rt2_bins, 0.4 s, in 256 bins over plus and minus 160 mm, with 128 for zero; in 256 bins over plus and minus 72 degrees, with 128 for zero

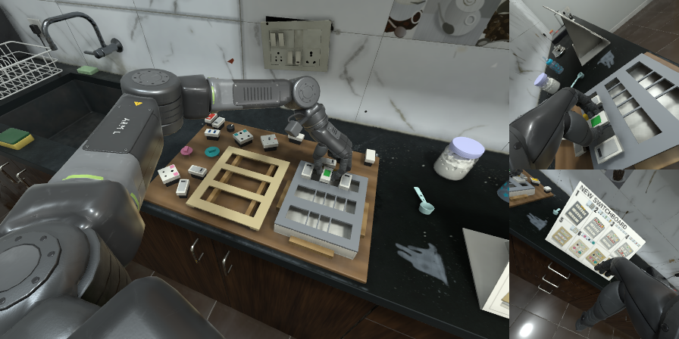R 307 -465 225, 0 0 -100, 97 24 0, 96, tips 15 -12 123, 21 106 124, 4 106 125, -13 107 122, -28 104 102. L 531 178 71, -4 -1 -100, -26 97 0, 18, tips 14 -29 124, 23 -62 126, 6 -62 125, -10 -43 56, -22 -41 51. Base. Head 38 44. Camera 68 49 542, 54 44 -71, 61 -79 -2

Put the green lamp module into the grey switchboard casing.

0 127 128 128 128 128 128 0 128 128 128 128 128 128 128 128 128 128 128 128 128 128 128 127 128 122 128 128 128 246 128 128 128 128 128 128 128 128 128 128 128 128 128 128 128 128 128 128 128 128
